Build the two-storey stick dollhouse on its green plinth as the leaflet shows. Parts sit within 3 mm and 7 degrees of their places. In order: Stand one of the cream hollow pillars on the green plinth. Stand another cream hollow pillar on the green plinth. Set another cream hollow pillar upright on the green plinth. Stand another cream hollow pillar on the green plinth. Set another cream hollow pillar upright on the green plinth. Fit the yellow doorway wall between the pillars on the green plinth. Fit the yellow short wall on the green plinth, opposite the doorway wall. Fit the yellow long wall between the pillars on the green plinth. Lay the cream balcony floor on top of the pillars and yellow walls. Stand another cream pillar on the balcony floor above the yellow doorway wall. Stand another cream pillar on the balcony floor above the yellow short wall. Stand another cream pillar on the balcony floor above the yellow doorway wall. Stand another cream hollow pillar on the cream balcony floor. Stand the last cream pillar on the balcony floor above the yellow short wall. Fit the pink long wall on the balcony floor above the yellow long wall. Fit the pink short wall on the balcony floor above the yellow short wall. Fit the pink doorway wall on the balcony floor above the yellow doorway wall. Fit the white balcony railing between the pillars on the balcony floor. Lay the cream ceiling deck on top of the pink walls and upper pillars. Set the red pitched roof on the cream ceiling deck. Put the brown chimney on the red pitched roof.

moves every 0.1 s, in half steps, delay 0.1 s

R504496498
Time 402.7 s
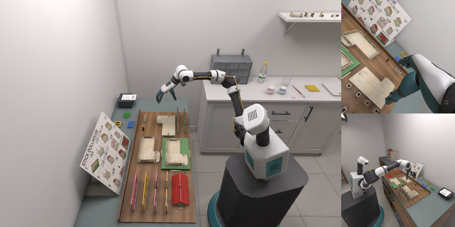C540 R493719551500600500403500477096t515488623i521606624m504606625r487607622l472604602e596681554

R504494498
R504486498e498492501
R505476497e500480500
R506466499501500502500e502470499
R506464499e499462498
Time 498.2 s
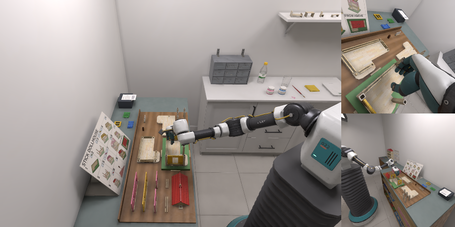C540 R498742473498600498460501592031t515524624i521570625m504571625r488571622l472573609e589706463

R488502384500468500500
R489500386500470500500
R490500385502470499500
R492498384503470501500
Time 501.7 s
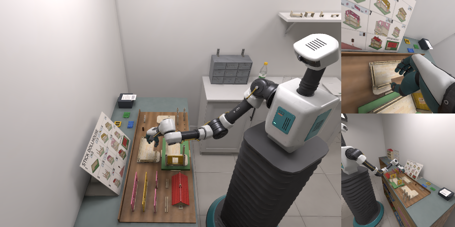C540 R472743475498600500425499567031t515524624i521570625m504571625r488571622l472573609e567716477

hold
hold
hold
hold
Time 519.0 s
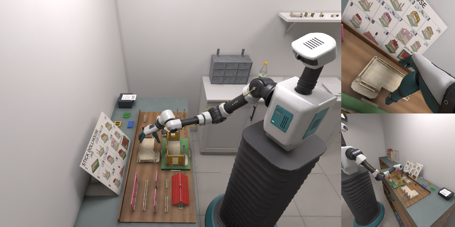C540 R465755487495600499400495501096t515488623i521606624m504606625r487607622l472604602e571715505

R472540506501500497500
R478532504501498497500
R486524502501498497500
R494518501501500497500
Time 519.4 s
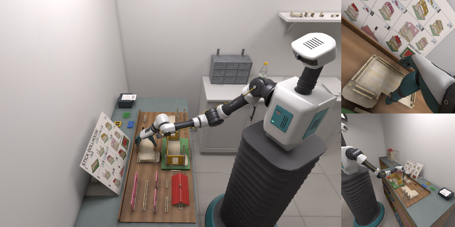C540 R459764489498600500400498500096t515488623i521606624m504606625r487607622l472604602e565713498

R498514501
R502506499
hold
hold
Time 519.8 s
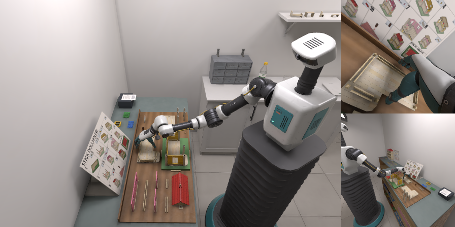C540 R458767489499600500400499500096t515488623i521606624m504606625r487607622l472604602e563712496

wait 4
R504494500
hold
hold
hold
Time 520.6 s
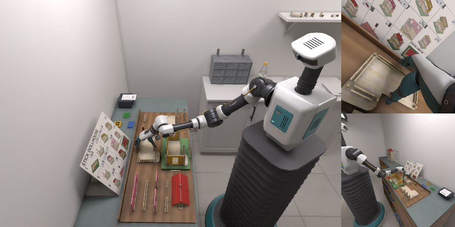C540 R459766489499600500400499500096t515488623i521606624m504606625r487607622l472604602e564713496

R507490497t500509501i500487501m500491500r500490500l500493504
R514482496t500511501i500485501m500488500r500488500l500491505
R521472492500502500500t500514501i500487500m500489500r500489500l501491504
R526464490t500512500i500489500m500488500r500489500l501490504
R534454488500504500500t500512500i500488500m500488500r500489500l500492502
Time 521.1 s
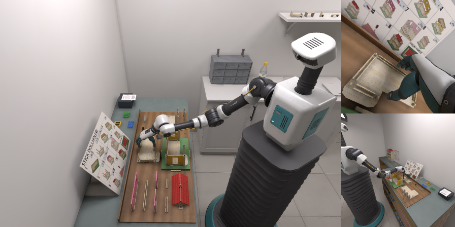C540 R461764488499600500400499501078t515500624i521591625m504595625r487595622l472595607e566714498

R541446488t500512500i500488500m500488500r500489500l500485501
R547444487t500511500i500488500m500488500r500488500l500488500
R551450487t500510500i500488500m500488500r500488500l500489500
R558456486t500509500i500495500m500488500r500488500l500495500
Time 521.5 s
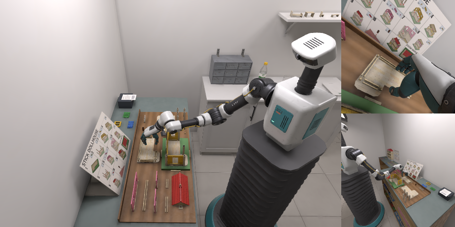C540 R469754486499600500400499503048t515515625i521575625m504580626r487581622l473579609e572715504

R565462487t500509500i500496500m500494500r500494500l500495500
R571468487t500503500m500496500r500495500l500496500
R572470488t500503500
R567476488t500504499i500497499m500497499l500498500
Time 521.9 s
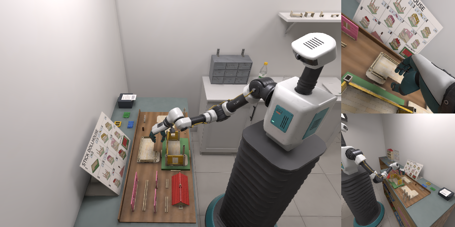C540 R482746483498600500400498502029t515524625i521568625m504569626r487570622l472572609e580716513

R557484491t500501500i500499500m500499500
R539498493t500501500i500501500
R520508495m500501500
R509506496i500501500
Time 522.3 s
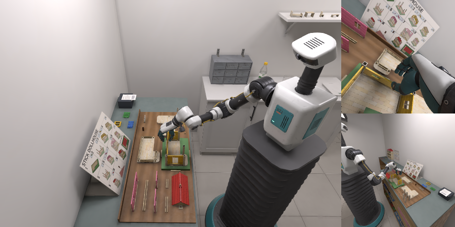C540 R493743481499600500400499502026t515526624i521567625m504567625r487568622l472570609e586716519

R503502496
hold
hold
hold
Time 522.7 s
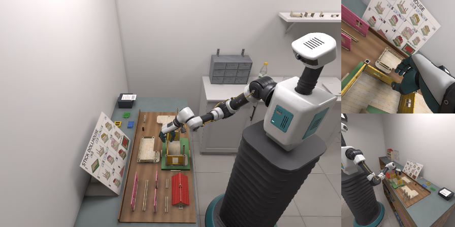C540 R494745481499600500400499502026t515527624i521568625m504568625r487568622l472570609e588716519

hold
hold
R498498496
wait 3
R501518497499498498500
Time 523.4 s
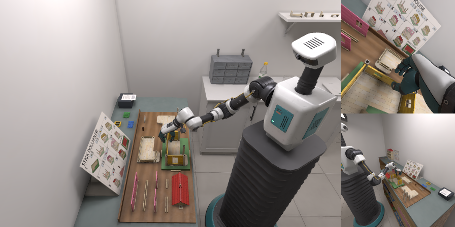C540 R494745481499600500400499502026t515527624i521568625m504568625r487568622l472570609e587716519

R503536496501498497500
R503538496
R501524497
R497512499
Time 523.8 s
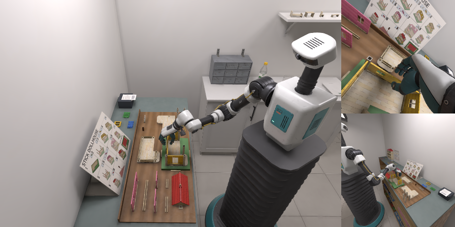C540 R494751481500600500400500501026t515527624i521568625m504568625r487568622l472570609e589718516

R493502499
hold
hold
hold
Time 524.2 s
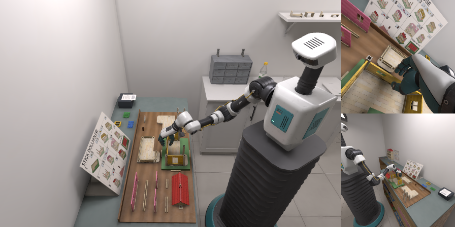C540 R493752481500600500400500501026t515527624i521568625m504568625r487568622l472570609e589719515

Rt500505500i500495500m500495500r500494500l500495500
Ri500490500
R501498497t500505500i500495500m500495500r500494500l500495500
Rt500504500i500495500m500495500r500495500l500494500
Rt500504500m500495500
